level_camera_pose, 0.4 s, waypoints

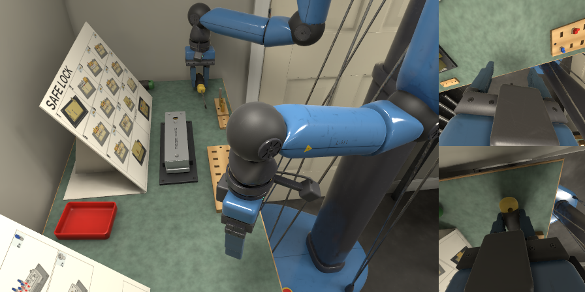R -59 540 939, -3 100 -3, 98 3 17, 33. L 50 461 294, 0 100 0, 37 0 93, 75. Base. Camera 575, 1 67 74, 100 -2 0
R485635485497600497598503517033 L513615324500600500537500593075 B500500500

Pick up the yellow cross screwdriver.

R473627466487596474580525554000 L513615323
